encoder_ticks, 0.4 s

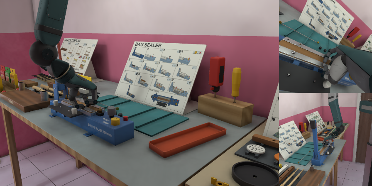R joints 56 84 113 -56 11, 299 -317 868, 12 3 -99, 42 -91 2, 1, tips 13 35 106, 23 58 108, 6 45 71. Torso joints 936. Base. Camera -498 -459 1138, 96 -5 -26, -6 -100 -1
2685,2999,3339,1411,2176,1,13,35,106,23,58,108,6,45,71,936,0,0,2048

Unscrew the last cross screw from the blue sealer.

2685,2999,3339,1411,2176,0,20,42,103,20,51,106,6,45,71,936,0,0,2048
